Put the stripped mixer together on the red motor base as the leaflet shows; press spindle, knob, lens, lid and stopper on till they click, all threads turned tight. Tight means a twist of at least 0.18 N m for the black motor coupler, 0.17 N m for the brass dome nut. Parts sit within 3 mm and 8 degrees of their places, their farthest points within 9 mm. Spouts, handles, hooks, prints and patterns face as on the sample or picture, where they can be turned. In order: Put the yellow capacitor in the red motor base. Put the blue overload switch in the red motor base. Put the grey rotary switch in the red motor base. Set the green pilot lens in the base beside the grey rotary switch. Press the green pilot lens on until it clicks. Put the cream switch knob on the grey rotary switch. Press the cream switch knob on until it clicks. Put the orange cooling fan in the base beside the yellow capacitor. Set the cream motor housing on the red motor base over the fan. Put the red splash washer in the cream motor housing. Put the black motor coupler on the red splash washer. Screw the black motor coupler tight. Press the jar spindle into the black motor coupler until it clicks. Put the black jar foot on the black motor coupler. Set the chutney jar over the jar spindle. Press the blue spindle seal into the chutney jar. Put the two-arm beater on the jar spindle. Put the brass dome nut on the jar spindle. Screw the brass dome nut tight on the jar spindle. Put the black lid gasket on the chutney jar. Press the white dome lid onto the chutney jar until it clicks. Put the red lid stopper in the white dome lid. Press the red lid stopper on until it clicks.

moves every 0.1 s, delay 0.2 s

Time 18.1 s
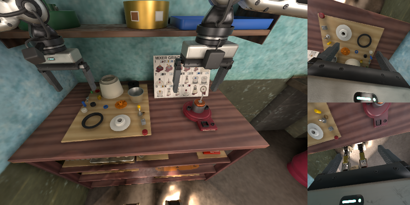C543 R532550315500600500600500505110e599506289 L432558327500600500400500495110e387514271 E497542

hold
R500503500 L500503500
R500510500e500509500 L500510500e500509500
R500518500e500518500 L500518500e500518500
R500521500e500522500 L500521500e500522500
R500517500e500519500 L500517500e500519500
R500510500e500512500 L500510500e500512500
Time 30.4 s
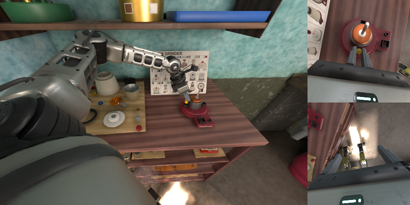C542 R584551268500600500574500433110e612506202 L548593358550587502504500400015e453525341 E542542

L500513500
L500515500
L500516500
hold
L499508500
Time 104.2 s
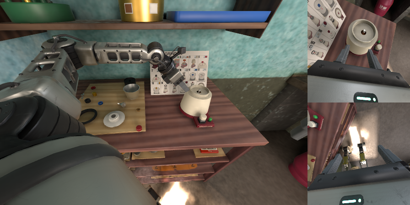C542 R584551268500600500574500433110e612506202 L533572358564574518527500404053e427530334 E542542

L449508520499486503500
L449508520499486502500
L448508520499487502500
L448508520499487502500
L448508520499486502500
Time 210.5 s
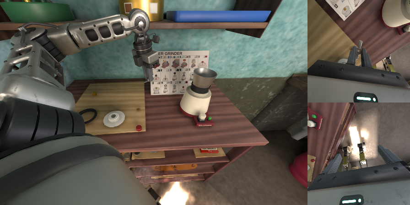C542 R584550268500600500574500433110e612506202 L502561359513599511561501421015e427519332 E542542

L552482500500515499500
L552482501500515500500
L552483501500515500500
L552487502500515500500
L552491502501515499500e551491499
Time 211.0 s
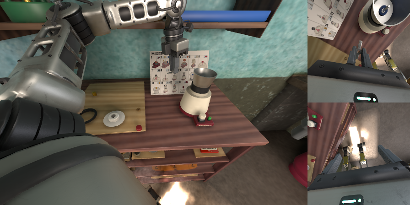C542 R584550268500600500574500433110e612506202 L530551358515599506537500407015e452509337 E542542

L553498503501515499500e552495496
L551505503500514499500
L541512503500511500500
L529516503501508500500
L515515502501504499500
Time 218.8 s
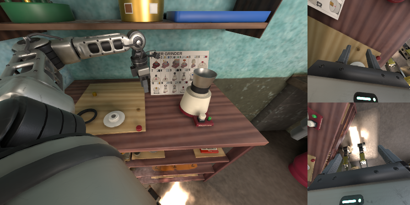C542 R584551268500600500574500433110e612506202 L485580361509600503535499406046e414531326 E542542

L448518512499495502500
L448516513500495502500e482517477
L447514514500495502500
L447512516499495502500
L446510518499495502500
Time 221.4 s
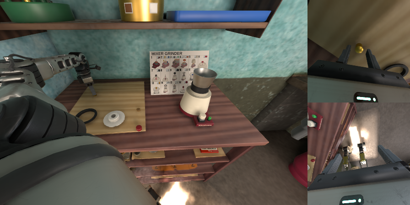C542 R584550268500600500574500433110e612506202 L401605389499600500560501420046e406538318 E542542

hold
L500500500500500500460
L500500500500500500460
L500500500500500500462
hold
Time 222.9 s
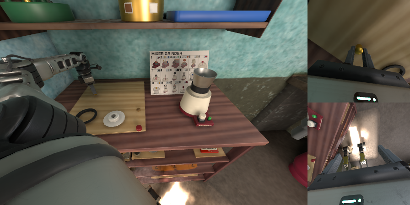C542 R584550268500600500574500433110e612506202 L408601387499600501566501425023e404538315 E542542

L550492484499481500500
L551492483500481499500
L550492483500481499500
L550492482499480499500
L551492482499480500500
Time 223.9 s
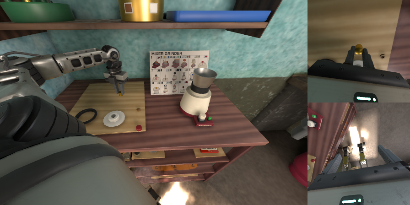C542 R584550268500600500574500433110e612506202 L458592370500600500598500480023e408535320 E542542

L550482484500481500500e524483520
L549478486500481499500e528481520
L548476486499482499500
L546472488500483499500
L545469490500483500500
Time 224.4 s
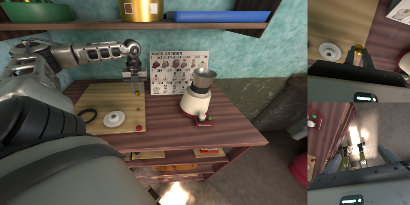C542 R584551268500600500574500433110e612506202 L484583362500600500599500515023e421527331 E542542

L544468491500483500500
L545468493500483500500
L545468495500484500500
L545468497500484500500e542476505
L545468498500484499500e543476501
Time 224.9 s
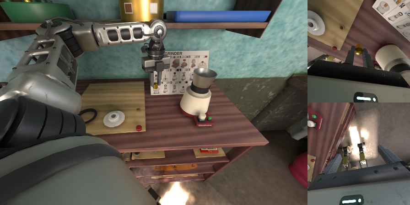C542 R584550268500600500574500433110e612506202 L508567357500600500590500544023e442516337 E542542

L545469499500484499500
L545470501500484500500
L547474503500483500500
L549481504500483500500
L551492506501483499500
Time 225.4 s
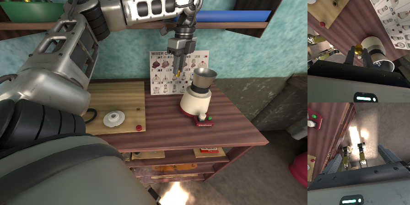C542 R584550268500600500574500433110e612506202 L533550356500600499573501569023e467505336 E542542

L550502507501483499500
L541511506501486500500
L529517505501489500500
L515516504
L505511503500495499500
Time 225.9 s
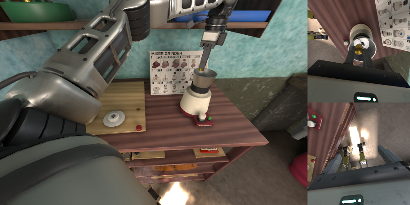C542 R584550268500600500574500433110e612506202 L557549359500600500550501586023e493507329 E542542

L501505501500483500500
L500502500500469500500
L500500500500462500500
L499499501500463500500
L500500500500476500500
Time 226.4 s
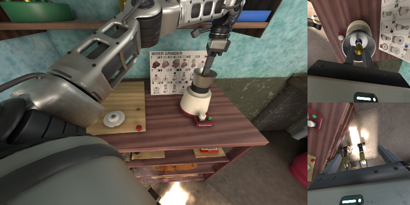C542 R584550268500600500574500433110e612506202 L560554359500600500518500598023e495509329 E542542

L500500500
hold
hold
hold
L500501500
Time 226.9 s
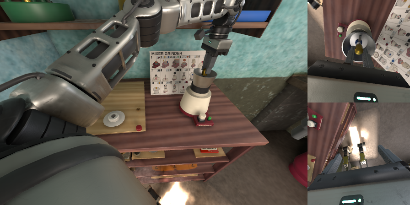C542 R584550268500600500574500433110e612506202 L560554359500600500490500600023e495508329 E542542

L501504500500499500500
L501507500
L501509500
L500508500
L500506500
hold
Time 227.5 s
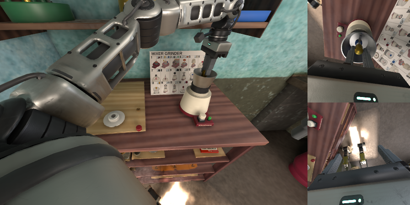C542 R584550268500600500574500433110e612506202 L560557360500600500489500599023e495510330 E542542

hold
hold
L500501500
L500502500
L500504500
L500505499
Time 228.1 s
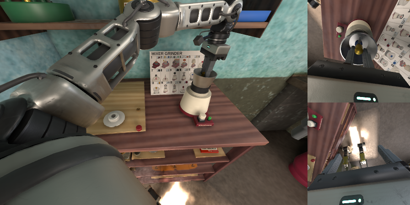C542 R584550268500600500574500433110e612506202 L560558360500600500489500599023e494510330 E542542

L500505499
L500503500
hold
L500501500
hold
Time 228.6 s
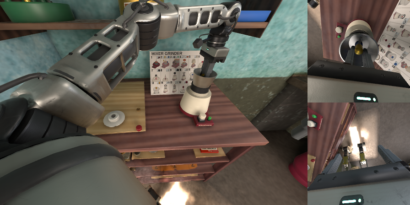C542 R584550268500600500574500433110e612506202 L560560359500600500489500599023e494511330 E542542

hold
L500501500500500500506
hold
L500502500500505500500
L499503500500513500500
L499504500500526500500
L499504500499541501500
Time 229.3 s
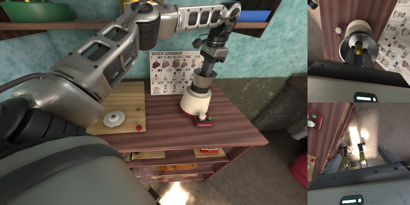C542 R584550268500600500574500433110e612506202 L560560359501600500498500600023e494511331 E542542

L499504500500551501500
L499504500500555500500
L499504500500556500500
L500504500500556501500
L500504500500555501500
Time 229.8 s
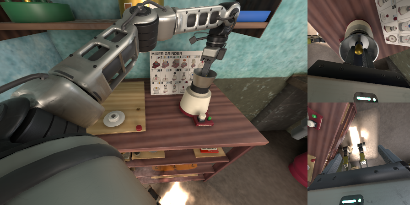C542 R584550268500600500574500433110e612506202 L560560359501600500576499565023e493513332 E542542

L500504500500555500500e500501501
L500504501500556500500
L500504501500556500500
L500504500500556500500
L500504500500556500500
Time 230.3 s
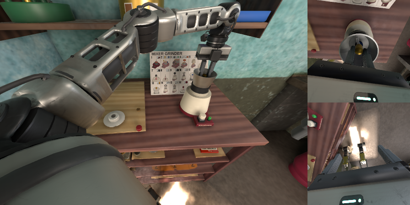C542 R584550268500600500574500433110e612506202 L560560359500600500596500471023e494514332 E542542

L500504500500556500500
L500504500500555500500
L500504500500556500500
L500504500499556500500
L501504500499556501500
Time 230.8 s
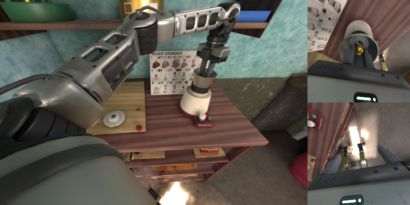C542 R584550268500600500574500433110e612506202 L560560360501600500517500401023e493515333 E542542

L501504500500556501500
L500504499500556500500
L500504499499556500500
L500504499499556500500
L500504499500555500500
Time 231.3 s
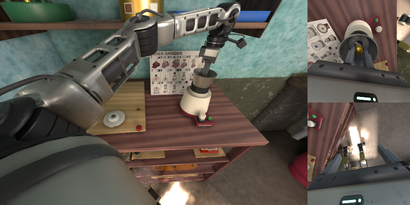C542 R584550268500600500574500433110e612506202 L560560360501600500433501426023e493517333 E542542

L500504500500555501500
L500504500500556501500
L500504500500556501500
L500504500500556500500e499500501
L500504500499556500500
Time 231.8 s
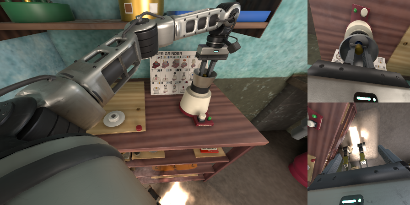C542 R584550268500600500574500433110e612506202 L560560360500600500402500517023e493518333 E542542

L500504500499556501500
L500503499500544501500
L500503499500522500500
hold
hold
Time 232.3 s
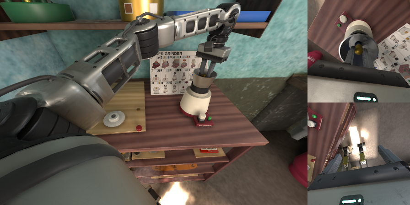C542 R584550268500600500574500433110e612506202 L560560360500600500443500582023e493518333 E542542

hold
L500504500499501500510
hold
hold
L500500500500499500500
L500498499500495500500
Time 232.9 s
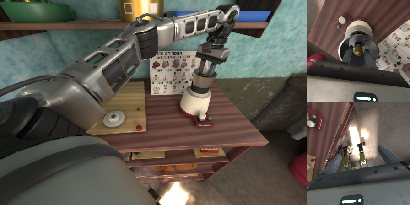C542 R584550268500600500574500433110e612506202 L560561359500600499445501583033e493518333 E542542

L500496500500488500500
L500496500500475500500
L500497500500459500500
L500499500500449500500
L500500500500445500500
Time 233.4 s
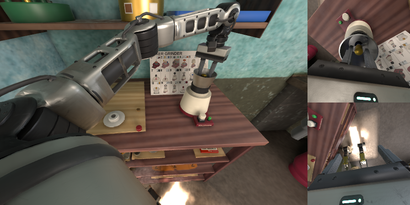C542 R584550268500600500574500433110e612506202 L560560359500600500413501549033e493518333 E542542

L500500500500445500500
L500500500500445500500
L500500500500445500500
L500500500500445500500
L500500500499445500500e499494498
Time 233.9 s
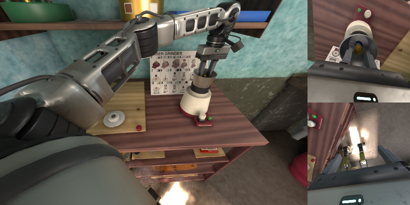C542 R584550268500600500574500433110e612506202 L560560359500600500408500462033e493517333 E542542

L500500500499445500500
L500500500500445500500
L500500500500445500500
L500500500500445500500
L500500500500445500500
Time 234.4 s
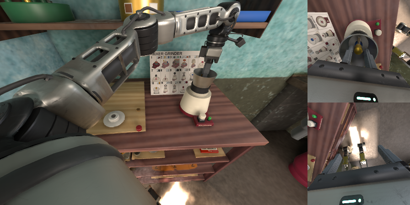C542 R584550268500600500574500433110e612506202 L560560359500600500483500401033e493515332 E542542

L500500500500446500500
L500500500500446500500
L500500500500445500500
L500500500500445500500
L500500500500445500500
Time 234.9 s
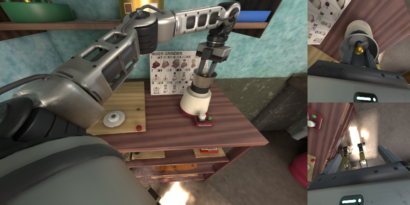C542 R584550268500600500574500433110e612506202 L559560359500600500574500433033e493514332 E542542

L500500500500445500500
L500500500499445500500
L500500500499445500500
L500500500500445500500
L500500500500445501500
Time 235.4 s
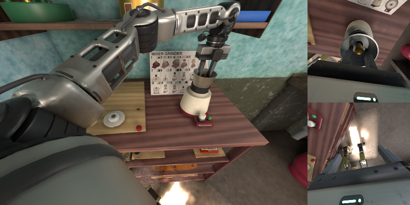C542 R584550268500600500574500433110e612506202 L559560359501600500596500527033e493513332 E542542

L500500500500445500500
L500500500500445500500
L500500500500445500500e500495498
L500500500500445500500
L500500500500457500500
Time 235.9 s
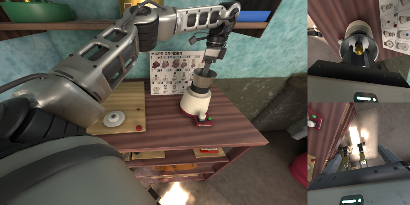C542 R584550268500600500574500433110e612506202 L560560359500600500529500596033e493512331 E542542

L500501500499479500500
L500500500
L500500500500500500500
hold
hold
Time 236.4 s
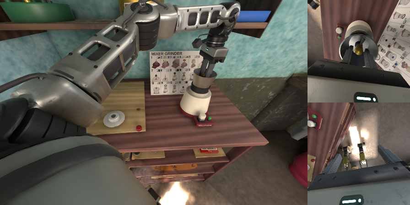C542 R584551268500600500574500433110e612506202 L560560359500600500491500600033e494511331 E542542

L500500500500500500486
hold
hold
hold
L500501500500504500496
L500504500500512500500
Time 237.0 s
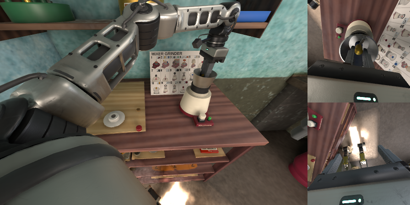C542 R584551268500600500574500433110e612506202 L560560359500600500491500600023e494511331 E542542

L499505500500526500500
L499505500500541500500
L500505501500551501500
L500505500500555501500
L500505500500556501500
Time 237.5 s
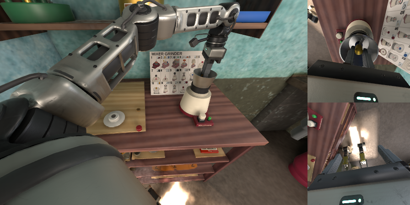C542 R584551268500600500574500433110e612506202 L560560360501600500535500594023e493512331 E542542

L500505500500556500500
L500504500500556500500
L500504500500556500500
L500504500500556501500
L500504500500556501500
